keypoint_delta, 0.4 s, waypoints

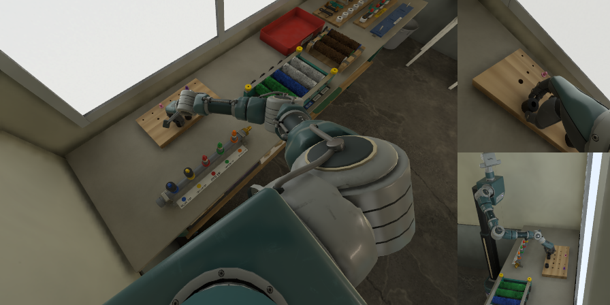R -230 698 465, 0 100 1, -78 -1 62, 25, tips 15 26 124, 24 67 125, 6 65 125, -10 40 64, -21 39 57. Base. Head -34 66. Camera 753, 0 91 40, 100 0 0

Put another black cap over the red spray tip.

R500470499488500510512500491t500510498i499496499m500494498r500500496l501501497 B500500500
